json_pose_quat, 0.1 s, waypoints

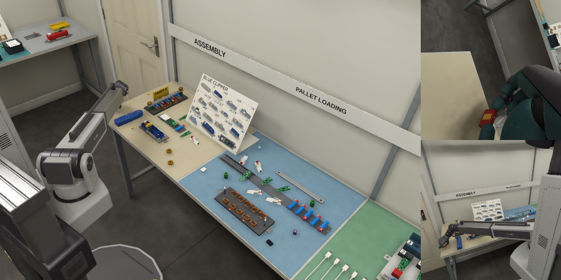R 708 555 840, 33 9 -94, -28 96 0, 3, tips 18 30 104, 18 65 104, 7 32 74, -8 28 68, -16 30 59. Base. Camera -373 -975 2065, 61 45 -65, 59 -81 -1
{"arm": {"position": [0.708, 0.555, 0.840], "rotation": [0.172, -0.138, 0.975, 0.023], "gripper": 0.003, "thumb": [0.018, 0.030, 0.104], "index": [0.018, 0.065, 0.104], "middle": [0.007, 0.032, 0.074], "ring": [-0.008, 0.028, 0.068], "little": [-0.016, 0.030, 0.059]}, "base": [0.000, 0.000, 0.000]}

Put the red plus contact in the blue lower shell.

{"arm": {"position": [0.704, 0.527, 0.870], "gripper": 0.000, "thumb": [0.018, 0.038, 0.100], "index": [0.019, 0.056, 0.101], "middle": [0.007, 0.032, 0.071], "ring": [-0.008, 0.028, 0.065]}, "base": [0.000, 0.001, 0.000]}
